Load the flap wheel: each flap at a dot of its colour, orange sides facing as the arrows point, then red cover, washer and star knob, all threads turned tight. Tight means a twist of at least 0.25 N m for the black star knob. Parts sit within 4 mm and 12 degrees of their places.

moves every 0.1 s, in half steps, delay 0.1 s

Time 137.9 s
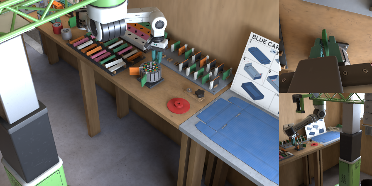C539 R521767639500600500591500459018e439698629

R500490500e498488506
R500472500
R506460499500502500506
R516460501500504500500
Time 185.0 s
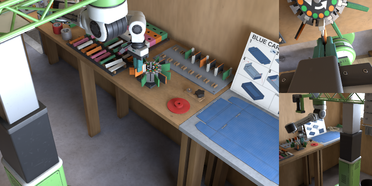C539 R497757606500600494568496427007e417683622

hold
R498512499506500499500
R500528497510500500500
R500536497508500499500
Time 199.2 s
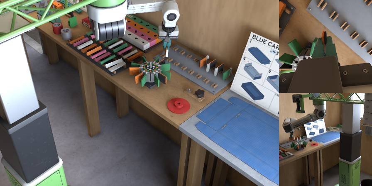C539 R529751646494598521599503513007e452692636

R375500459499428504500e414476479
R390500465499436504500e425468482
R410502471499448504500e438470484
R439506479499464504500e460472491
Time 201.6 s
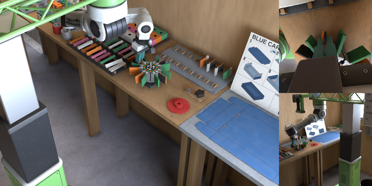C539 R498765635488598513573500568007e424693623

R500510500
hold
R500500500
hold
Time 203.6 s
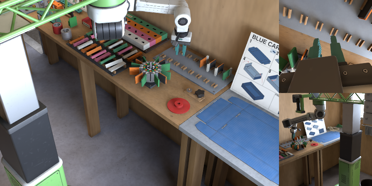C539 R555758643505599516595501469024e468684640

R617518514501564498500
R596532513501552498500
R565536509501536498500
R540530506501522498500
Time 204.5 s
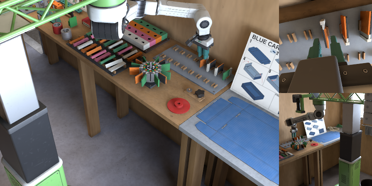C539 R581766647513598512568500427024e494687636

R500520500
R500540500
R498542499
R498528499500500500476
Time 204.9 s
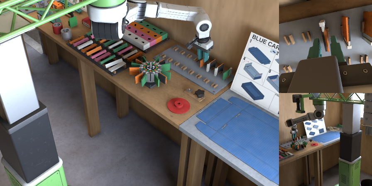C539 R581771647513598512568500427024e494690635

hold
R500504500
hold
hold
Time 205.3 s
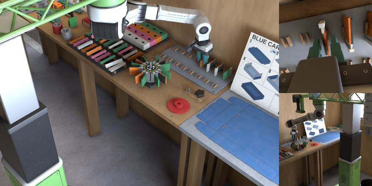C539 R581774647513598512568500427021e495692634

hold
hold
hold
R500496500
R498480499e498484506
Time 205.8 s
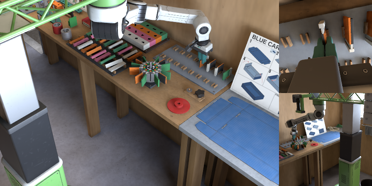C539 R581774647513598512568500427007e495692634

R497460498500498500500e492474511
R485430490500494500500e477462518
R469410478497490500500e461454524
R445412464497482500500e444456524
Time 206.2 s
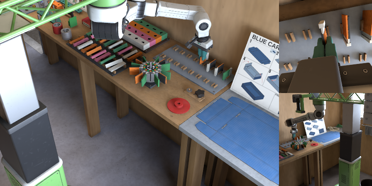C539 R580766646513598512569500428007e493687637

R425434450497476500500e430470519
R405464436496470499500e418486513
R391486429494466501500e412500507
R386498425494464501500e410510500
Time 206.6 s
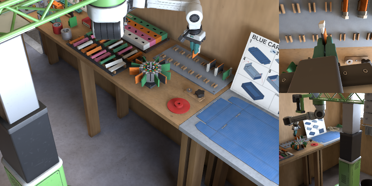C539 R565752636511599513580499440007e478680641

R387500424496462499500e410518493
R386502422496462499500e412520487
R386502422496464499500e412520482
R387500424496464499500e413520478
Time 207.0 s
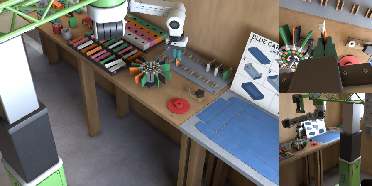C539 R542751620509599512593496464007e459683640

R391500426496464499500e415522472
R405500433496468499500e423520471
R423502446496474499500e433516473
R446508462497482500500
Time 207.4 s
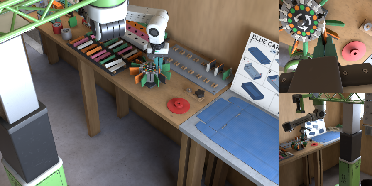C539 R520751605507599512599494488007e441687634

R466512476498488499500
R484514489
R495516497
R498512503
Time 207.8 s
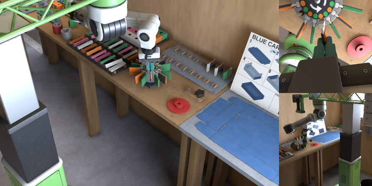C539 R512754599507599511600493497007e434690630

R497506505
R494502508499500502500
R495502507
R499506502502500504500
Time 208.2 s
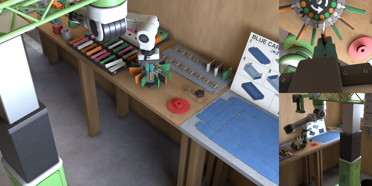C539 R511755600507599511600493497007e432690629

R501512498507498505500
hold
R501502498
R500500500
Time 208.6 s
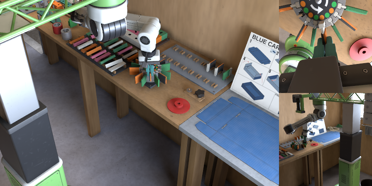C539 R511757600505599513600495497007e435692630

hold
hold
R501514498504500505500
R501528498507500507500
R501536498507500507500
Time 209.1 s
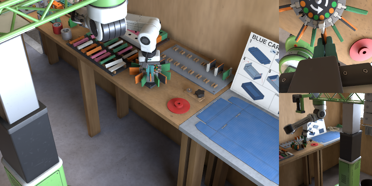C539 R512758600504599514600496497007e436692630

R501536498
R500532500502500501500
R500522500502500501511e504504501
R500510500
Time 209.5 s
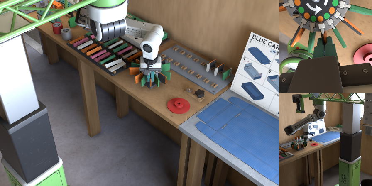C539 R512765600501598517600500497007e440697630

R500504500
hold
hold
hold
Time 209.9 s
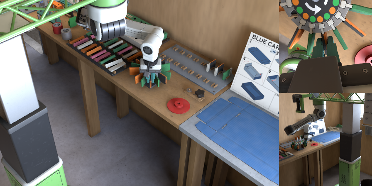C539 R512767600500598518600500497016e440696630

R500496500
R500482500
R502466501
R509458504500502500500
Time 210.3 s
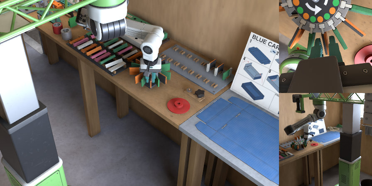C539 R512765600500598518600500497018e440696630

R523460509500506500506
R544474521500512500500
R565490533503518500500e554484523
R588498545503524500500e572482526
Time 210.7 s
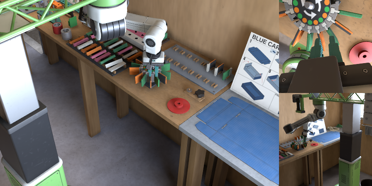C539 R517758602501598518600500493018e445693633

R607500553503530500500e579480526
R615500559504532498500e584480520
R617498560504532498500e583482514
R620498559504532498500e584482510
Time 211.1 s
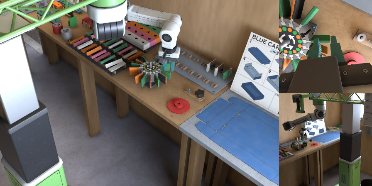C539 R537758613505598519596500473024e461689638

R620500559504534498500e581484506
R620500559504534498500e580486500
R618500561503532495500e579490495
R617500560503532495500e580490490
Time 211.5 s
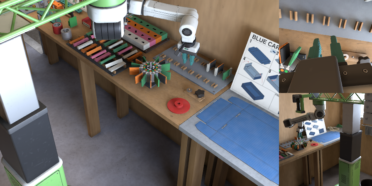C539 R562758625510598520587501451024e479686639

R614506558505532496500e581494486
R599520550504528498500
R579534541502522497500
R554536528502516497500
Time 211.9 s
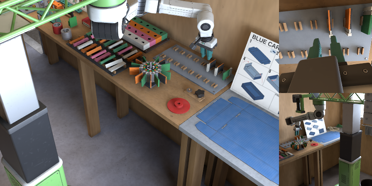C539 R586760637516597518574501433024e496685636

R533528519501510498500
R516516509
hold
hold
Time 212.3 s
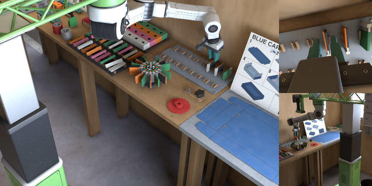C539 R594765642518597517568500427024e503688633

R497500500
hold
hold
R500522500
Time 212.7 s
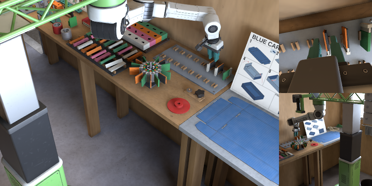C539 R594766642519597517568500427024e503688633

R500542500
R501542498e507516490
R500526500501500498476
R498512499
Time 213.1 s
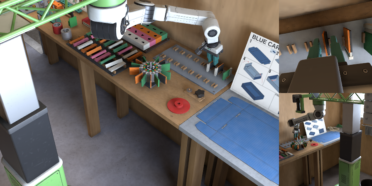C539 R594772642519597517568500427024e504692631

hold
hold
hold
hold
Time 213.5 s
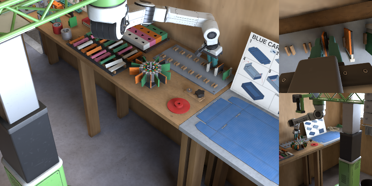C539 R594774642519597518569500427013e504692631

hold
hold
R500496500
R500482500
R497464500
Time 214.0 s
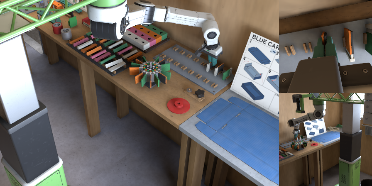C539 R594773642519597518568500427007e504692631

R484434499500496500500
R466412500502490501500e465452529
R440414502502482501500e444446534
R416432502502476501500
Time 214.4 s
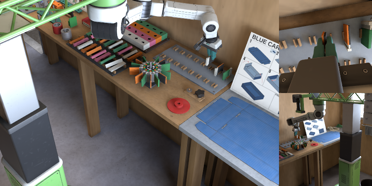C539 R591761642519596519571500429007e499686635

R390460501502470501500
R375484500503466502500
R368498500503464502500e397498511
R366500499503462502500e396494505
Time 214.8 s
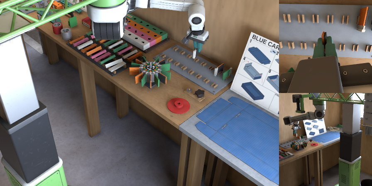C539 R570751642514596524584502445007e481680641

R365500501503462502500e395494500
R365502501503462502500e395496493
R366502499502462504500e395500485
R372500498502464504500e399496481
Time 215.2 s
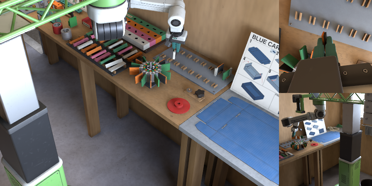C539 R542751642506595530595503469007e459679641

R388500500502468504500
R408502499503474502500
R437506500502482501500
R461512500500490503500
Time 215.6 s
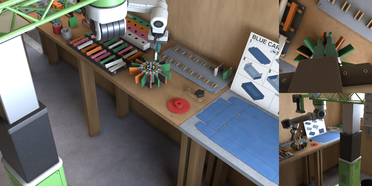C539 R518751641497595532600505492007e440679636

R483516500499494502500
R496516499500498500500
R502510497
R503504495
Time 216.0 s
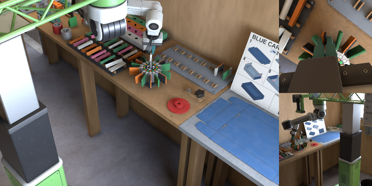C539 R513754641495595532600506497007e436681634

R505502493
R505504493
R501506498498500499500
R499512502496500495500
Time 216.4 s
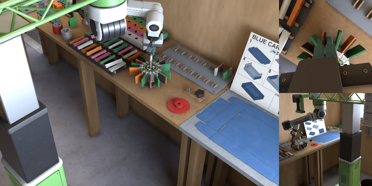C539 R514755640495594532600507497007e437681634

R498512503
hold
hold
R499512502495500497500e491502496
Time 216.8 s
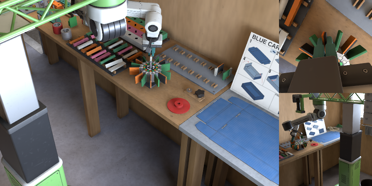C539 R514757641497595531600504497007e435682633

R499526502492500494500e484510491
R499536502495500494500e486520488
R499538502498500496500e492522490
R499532502
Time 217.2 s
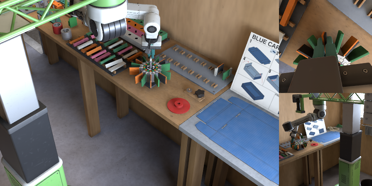C539 R513761641500596527600501496007e433685631

R499522502498500499511
R499512502
hold
hold
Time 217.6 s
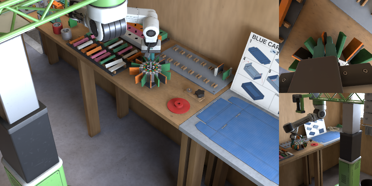C539 R513766641501597526600500497007e433688630

hold
hold
R501496498
R501482498
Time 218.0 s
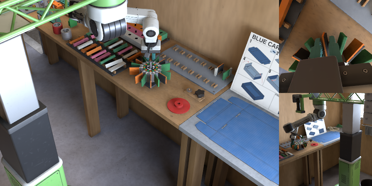C539 R513767641501597526600500497018e433688630

R503468500
R508458499500502500500
R521456498500506500506
R545472495500512500500e541484521
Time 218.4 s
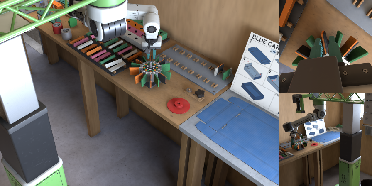C539 R514760641501597526600500495018e433685631

R569490492500516500500e567494527
R595498490502524501500e589502530
R614500487500528500500e605506527
R627500486500532500500e614508521
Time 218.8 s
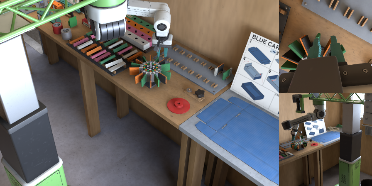C539 R531757640505597526598500481024e445683636

R630500486500532500500e616504515
R630498486501532498500e614498509
R630498486501534498500
R630498486500534500500
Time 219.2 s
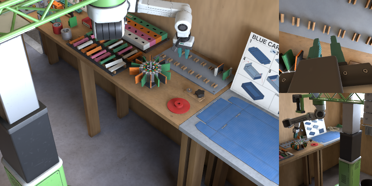C539 R558757637510597524591500459024e470684640

R630500486500532500500
R627502486500532497500e608500478
R621508487501532498500e603500472
R607520490501528498500e592508467
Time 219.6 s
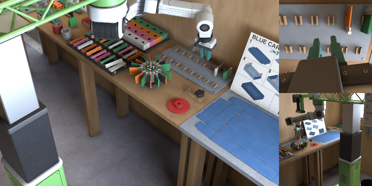C539 R585758634515597520579500439024e494684637

R587536490501522498500e576516465
R557534496501516498500e548518473
R534526497501510498500
R514514500
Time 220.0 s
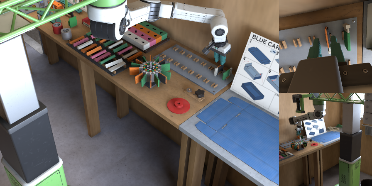C539 R601764632518597518569501427024e510687630

hold
hold
hold
hold
R500520500
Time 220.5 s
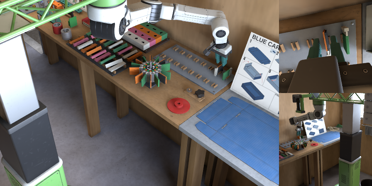C539 R603766632519596518568500427024e512688629

R502540501
R500542500
R499526502500500500476
R500512500
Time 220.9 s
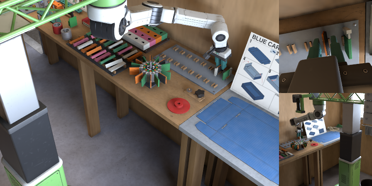C539 R603772633519597518568500427024e512692628

R500504500
hold
hold
hold
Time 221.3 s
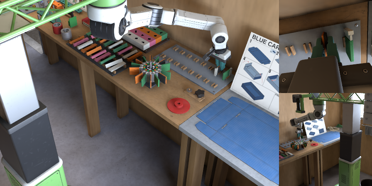C539 R603774633519597518568500427008e513693627

R498496499
R498482499
R496460499e495474514
R482430497500506500500
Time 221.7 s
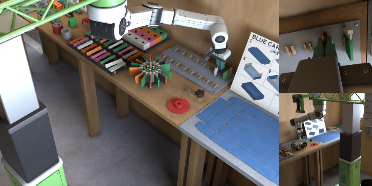C539 R603772632519597518568500427007e512692627

R463410494500512500500
R433418487502522501500
R409440483503530500500e406464544
R387470480503536500500e386472540
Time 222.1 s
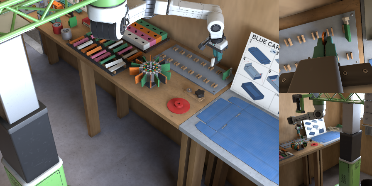C539 R595756631521596517562501421007e503684635

R375490476504540501500
R367500473504544501500
R366500475503544500500
R366500475503544500500e361482500
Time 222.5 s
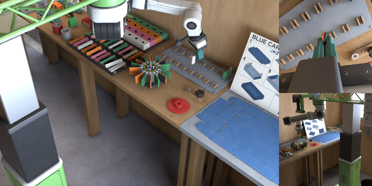C539 R570752626526596514537504407007e477680641

R372502474503542500500e366474492
R387502477501538498500e382474483
R406502481501532498500e402476480
R434502486501522498500e428486481
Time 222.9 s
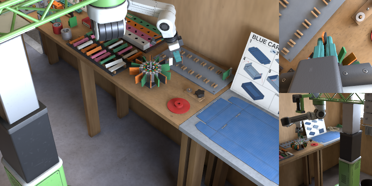C539 R544752621531595508509505401007e449675639

R460506491500514500500e449512482
R482510497e474530484
R494514498e488530489
R497510498e495518494
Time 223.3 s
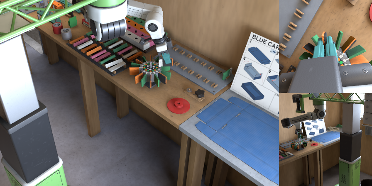C539 R534754619532595504497506400007e438677636

R495506497
R493502495
R495502494
R498506499498500503500
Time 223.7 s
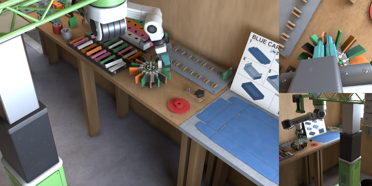C539 R533755619532595505497506400007e436679634

R502512501
R502512501497498505500
R502506501
hold
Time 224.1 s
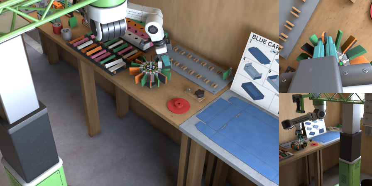C539 R533757619530595503497505400007e438680635

hold
hold
R500512500496502502500
R502528501494502505500
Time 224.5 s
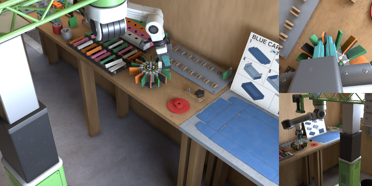C539 R534757619530595503497504400007e438680635

R502538501493500507500
R502536501
R500530500
R500522500500500500511
